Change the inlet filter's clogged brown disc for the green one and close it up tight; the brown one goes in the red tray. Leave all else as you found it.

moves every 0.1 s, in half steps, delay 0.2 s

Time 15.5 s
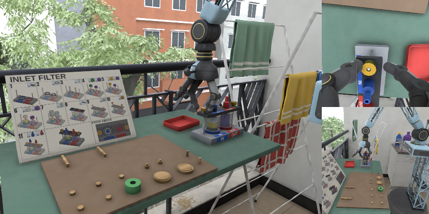C516 R543561478500600500439500579040t500463677i530623658m500526678r470623658e585396429

R521496437t500505499
R479498460t500501500
R455502468t500499500
R458502460t500498500m500493498
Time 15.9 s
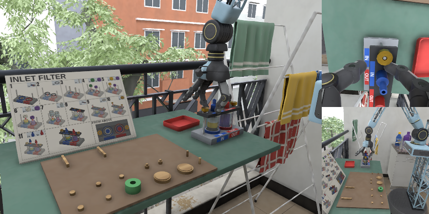C516 R551560474499600501439499579035t500472676i530623658m500530679r470623658e590393427

R454498499m500490498
R450500550m500488497
R478502560m500494499
R520500537m500500501
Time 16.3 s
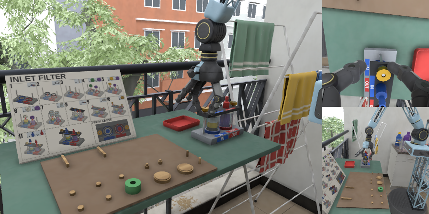C516 R543560469500600501438499579037t500470676i530623658m500531678r470623658e585393424

R543496536t500504500m500502501
R543500544t500507499
R547500504t500510499
R550498452t500510498m500501500
